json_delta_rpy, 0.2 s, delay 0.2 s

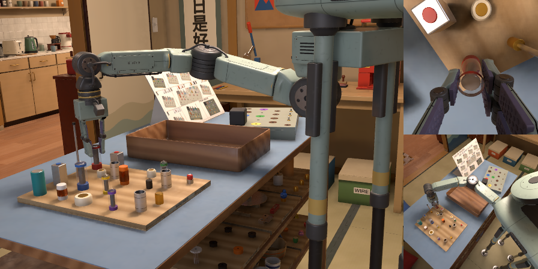R 657 462 77, 0 0 -100, 12 99 0, 27. Base. Camera -558 1004 439, 77 -59 -25, -62 -78 -4

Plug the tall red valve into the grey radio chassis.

{"arm": {"position": {"x": 1.3, "y": -16.3, "z": 24.3}, "rotation": {"roll": 0.0, "pitch": 0.0, "yaw": -0.5}, "grip": 0.00}}
